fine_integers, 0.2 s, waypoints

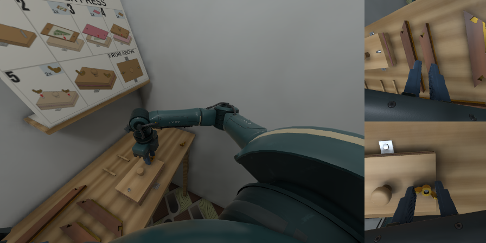R 437 -138 63, 0 0 -100, 60 -80 0, 32. L 319 180 122, -1 -48 -88, 4 88 -48, 14. Base. Camera 98 -53 511, 63 -48 -61, -61 -79 0
43682,-13770,6334,29754,10008,6,3218,31916,18019,12244,-622,-30432,7708,1375,0,0,0

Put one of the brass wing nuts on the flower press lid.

43683,-13769,6334,30576,7110,2,5018,31911,17984,12248,-622,-30431,7706,1375,-16,-10,0
